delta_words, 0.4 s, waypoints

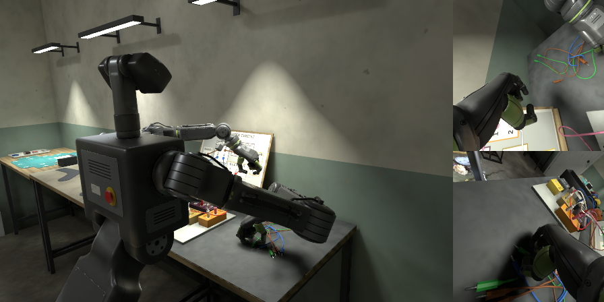R 74 565 1001, 5 100 -2, -93 6 37, 13, tips 17 27 107, 17 67 108, 6 44 74, -10 40 66, -21 39 59. L 90 377 1259, 10 97 24, -92 0 38, 12, tips 17 -28 106, 18 -67 108, 6 -43 74, -10 -40 66, -22 -39 60. Base. Camera 564, -1 21 98, 100 4 0

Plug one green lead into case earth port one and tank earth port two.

R down 2 tipaway 0 close 4t500501499i501493500m500500501r500500500l501500500 L down 1 near 1 open 1t500500500i500499499m500500499r500500500l500500500 B500500500
